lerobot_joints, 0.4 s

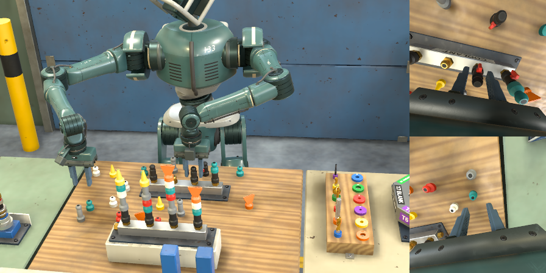R joints 91 53 -95 82 -89 86 -146, 522 -340 107, -1 -1 -100, -10 -100 1, 36. L joints 94 15 -104 93 -87 77 71, 440 11 79, 0 0 -100, 11 99 0, 36. Torso joints 441. Base. Camera 2057 207 1179, -86 -8 -51, -6 100 -6
{"right_j1.pos": 91.1, "right_j2.pos": 53.2, "right_j3.pos": -95.5, "right_j4.pos": 82.1, "right_j5.pos": -89.0, "right_j6.pos": 86.1, "right_j7.pos": -145.6, "right_grip.pos": 33, "left_j1.pos": 94.3, "left_j2.pos": 15.1, "left_j3.pos": -104.1, "left_j4.pos": 92.9, "left_j5.pos": -86.6, "left_j6.pos": 76.9, "left_j7.pos": 70.9, "left_grip.pos": 33, "t1.pos": 441.1, "forward.pos": 0.0, "left.pos": 0.0, "turn_left.pos": 0.0}

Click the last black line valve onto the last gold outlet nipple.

{"right_j1.pos": 91.1, "right_j2.pos": 53.2, "right_j3.pos": -95.4, "right_j4.pos": 82.2, "right_j5.pos": -89.0, "right_j6.pos": 86.1, "right_j7.pos": -145.6, "right_grip.pos": 33, "left_j1.pos": 95.7, "left_j2.pos": 20.2, "left_j3.pos": -105.1, "left_j4.pos": 108.8, "left_j5.pos": -89.3, "left_j6.pos": 75.9, "left_j7.pos": 65.6, "left_grip.pos": 33, "t1.pos": 440.3, "forward.pos": 0.0, "left.pos": 0.1, "turn_left.pos": 0.0}
